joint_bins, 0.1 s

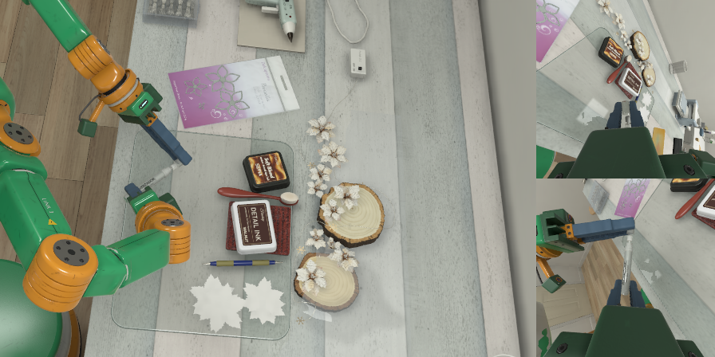R joints 50 116 -83 119 150 -51 -28, 242 -246 132, 26 68 -69, 1 -71 -70, 14. L joints 82 -9 -99 84 -126 41 -65, 349 -234 130, 26 -69 -68, 0 -70 71, 13. Torso joints 753. Camera -180 -776 1358, 43 29 -86, 72 -68 13

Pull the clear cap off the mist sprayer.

128 128 128 128 128 128 128 0 127 127 128 112 165 120 90 0 128
